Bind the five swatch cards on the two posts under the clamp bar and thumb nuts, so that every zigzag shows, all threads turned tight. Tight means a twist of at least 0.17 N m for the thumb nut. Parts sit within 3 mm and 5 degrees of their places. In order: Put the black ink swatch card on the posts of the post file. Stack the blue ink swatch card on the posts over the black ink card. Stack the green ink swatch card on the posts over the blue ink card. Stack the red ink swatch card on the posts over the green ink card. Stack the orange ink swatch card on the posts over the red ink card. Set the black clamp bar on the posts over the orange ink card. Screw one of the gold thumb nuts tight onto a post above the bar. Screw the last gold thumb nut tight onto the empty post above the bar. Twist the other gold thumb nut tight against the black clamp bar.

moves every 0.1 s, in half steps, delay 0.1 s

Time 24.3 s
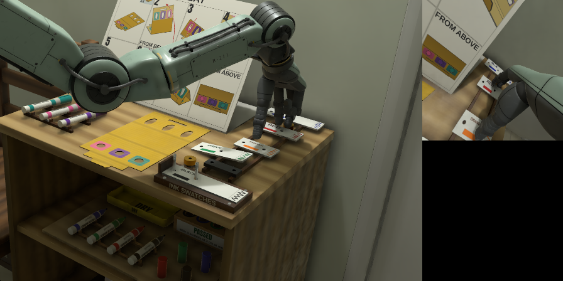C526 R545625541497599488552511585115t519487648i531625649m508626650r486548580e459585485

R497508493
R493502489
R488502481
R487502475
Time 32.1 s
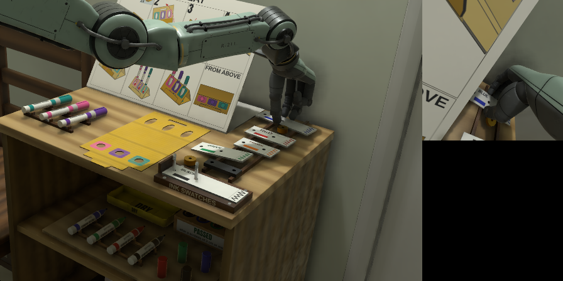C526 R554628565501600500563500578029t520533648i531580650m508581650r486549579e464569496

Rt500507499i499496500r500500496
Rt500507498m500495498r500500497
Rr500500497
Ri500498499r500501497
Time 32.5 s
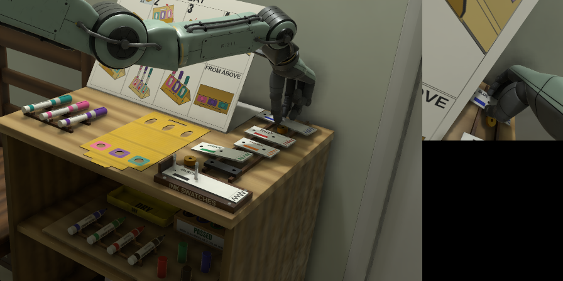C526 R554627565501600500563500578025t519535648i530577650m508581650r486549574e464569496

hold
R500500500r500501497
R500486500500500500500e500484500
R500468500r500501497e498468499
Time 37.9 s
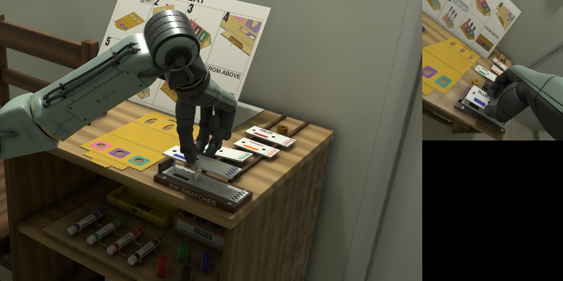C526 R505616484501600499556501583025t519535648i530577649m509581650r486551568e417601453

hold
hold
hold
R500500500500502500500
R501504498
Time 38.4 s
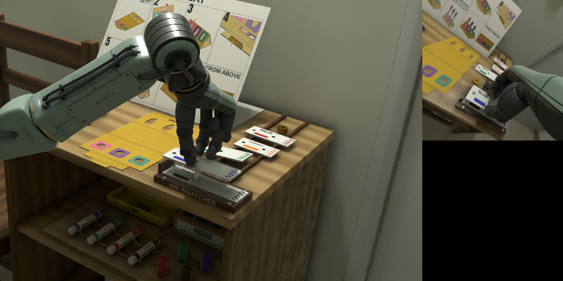C526 R505617484501600499556501583025t519535648i530577649m509581650r486551568e417602453

R500508500
R500510500
R500510500
R500508500
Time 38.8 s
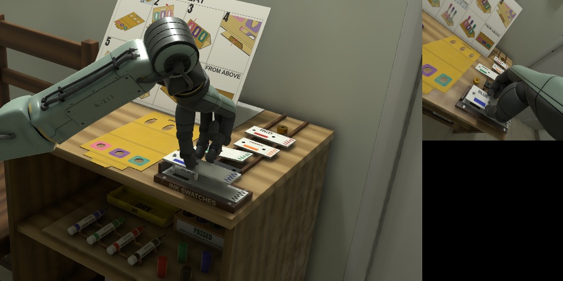C526 R505619484501600499556501583025t519535648i530577649m509581650r486551568e416602453

R500506500
hold
hold
hold
R500506500
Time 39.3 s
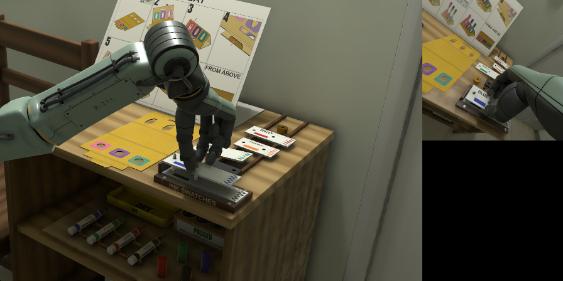C526 R505620484501600499556501583025t519535648i530577649m509581650r486551568e415602453

R500512500
R500516500
R500518500
R499516502
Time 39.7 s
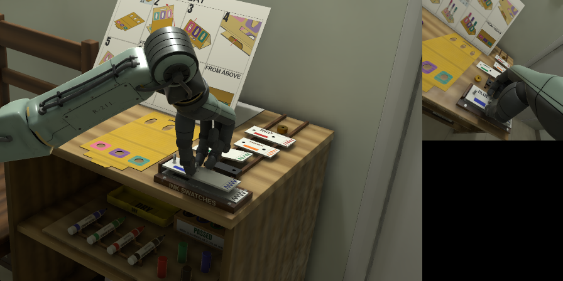C526 R505623484500600499556501583025t519535648i530577649m509581650r486551568e414602453

R499512502
R500506500
hold
hold
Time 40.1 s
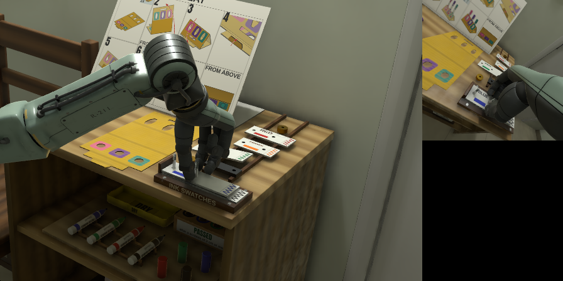C526 R505625484501600499556501583025t519535648i530577649m509581650r486551568e413603453

Rr500501499
Rt501503499i500501500m499498499r500500502
Rt501495501i500507501m499503500r500499506
Rt501490501i500510501m500507500r500496509
Rt500489501i500509501m500508500r500497508
Rm500505500r500499506
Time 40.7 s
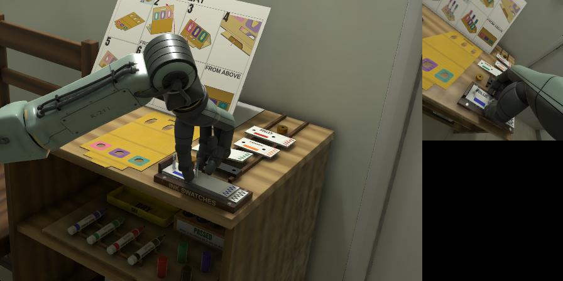C526 R505625484501600499556501583033t520531648i530583650m508583650r486550574e413603453

hold
hold
R500498500
R500486500
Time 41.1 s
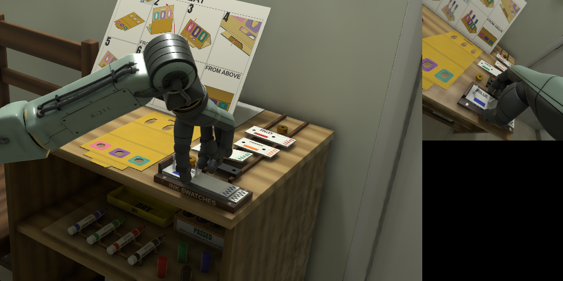C526 R505625484501600499556501583045t519524649i530588650m508588650r486549580e413603453

R500472500
R502458508
R506450520499500497500
R515458547496500495500
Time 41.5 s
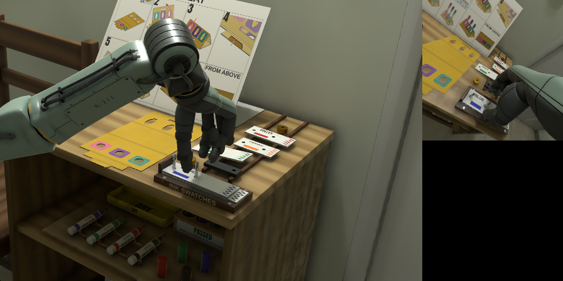C526 R505618486501600499557500582045t519524649i530588650m508588650r486549580e416602453

R525470574497500493500
R530486589497500493500
R530496589497500493500
R529506586497498493500
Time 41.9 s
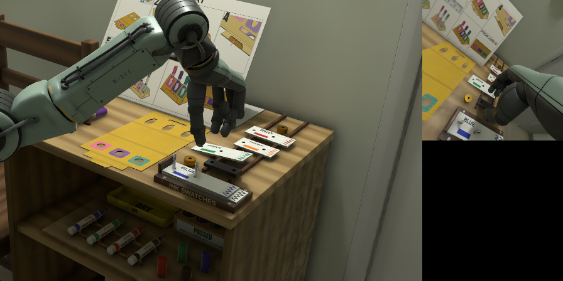C526 R511613502505600496557500582045t519524649i530588650m508588650r486549580e422599459

R526514580497498493500
R519524561500500493500
R512534541499500494500
R506532520
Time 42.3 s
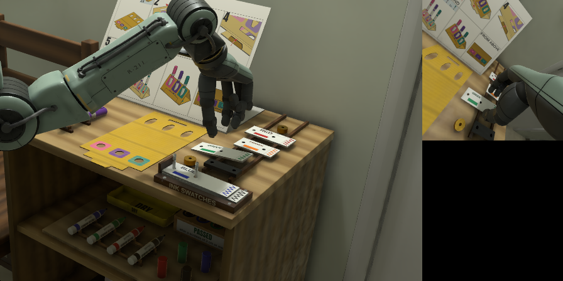C526 R516616517509599493556500583045t519524649i530588650m508588650r486549580e425597466

R503524507
R500516500502500497500
hold
hold
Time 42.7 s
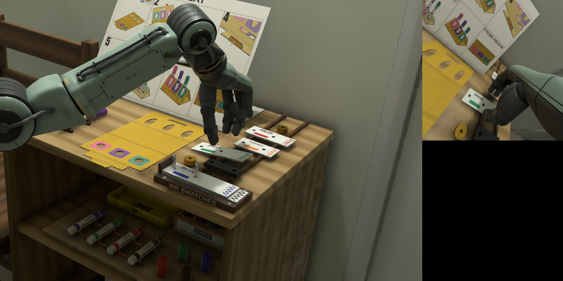C526 R517621519511599493556499583045t519524649i530588650m508588650r486549580e424597466

hold
R501510498
R501522498
R499528497
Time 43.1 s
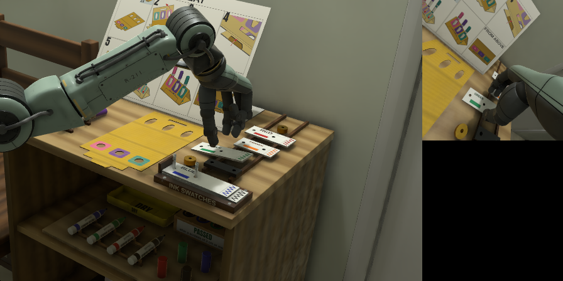C526 R517622519511599494556499583045t519524649i530588650m508588650r486549580e423598466

R499526497
R501520498
R500514500
hold
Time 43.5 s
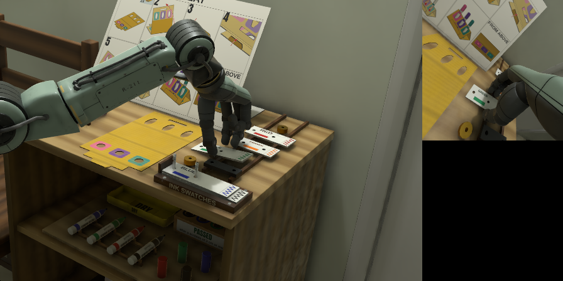C526 R517628518511599494556499583045t519524649i530588650m508588650r486549580e422599465

hold
R500500500
hold
Rt500503500i500497500m500499500
Rt500506500i500494500m500496500
hold
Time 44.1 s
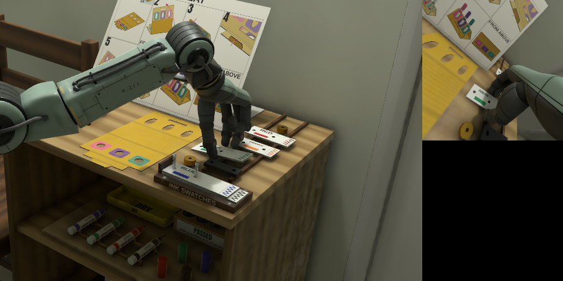C526 R517628518511599494556499583044t519524649i530587650m508588650r486549580e421599465

Rt500505500i500494500m500496500
Rt500504500i500499500m500496500
Rt500499500m500496500
Rm500496500
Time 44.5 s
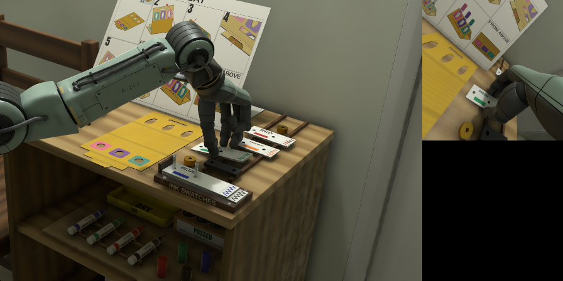C526 R517628518511599494556499583033t519530649i531582650m508583650r486549580e421599465

Rm500495500
hold
Rm500495500
Rt501504499i500497499m500499499
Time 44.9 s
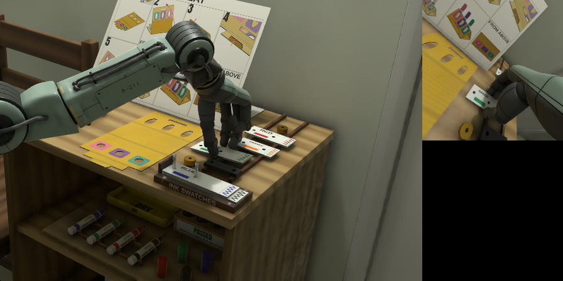C526 R517628518511599494556499583034t519528649i531582650m508579650r486549580e421599465

Rt501509499i500495499m500498499r500500497
Rt501512498i500494499m500497498r500500496
hold
Rr500500497
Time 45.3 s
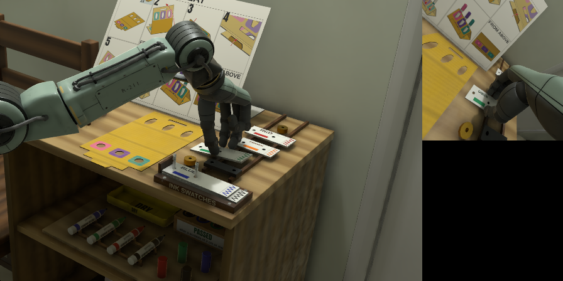C526 R517628518511599494556499583026t520533648i531578649m508579650r486549577e421599465

Rr500500497
Rr500500497
R500500500r500501497
R500490500r500501497
